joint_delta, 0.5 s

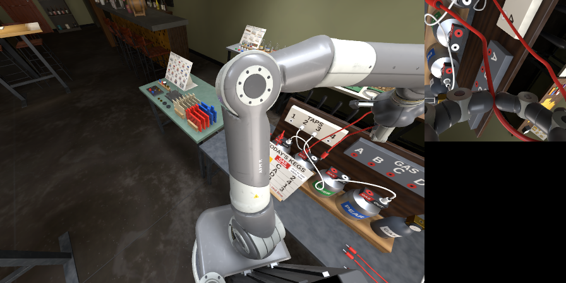R joints -21 31 -113 107 25 66 -77, 257 -508 1312, 14 -53 -83, 70 -54 47, 0, tips 0 -14 158, 30 95 177, 0 9 160, -30 92 177. Torso joints 804. Base. Camera 15 142 1669, 62 -12 -77, -19 -98 0

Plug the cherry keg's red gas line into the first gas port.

R506663419598618482699501t500515491i500500500m500476484r500502499 B500500500
